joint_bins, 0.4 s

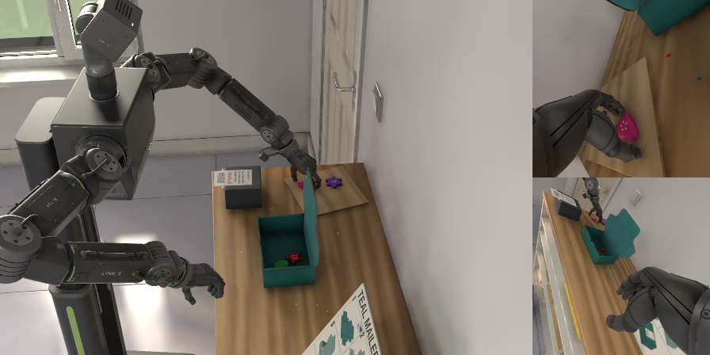R joints 51 112 -82 143 85 -22 -14, 297 -299 217, 4 4 -100, 74 67 5, 36, tips 13 15 104, 17 64 105, 4 63 105, -11 64 102, -23 66 92. L joints 42 65 -77 85 61 -19 -6, 507 372 21, 12 17 -98, -84 55 0, 62, tips 12 -2 105, 19 -76 106, 5 -77 105, -8 -34 56, -18 -33 50. Torso joints 894. Base. Camera 548 -1411 1397, -7 79 -60, 100 8 -2

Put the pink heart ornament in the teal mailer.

128 128 128 128 128 128 128 116 128 128 128 128 128 128 128 128 128 128 128 128 128 128 128 128 128 128 128 128 128 128 168 128 125 128 128 132 128 128 132 128 128 128 128 128 128 128 128 128 128 128
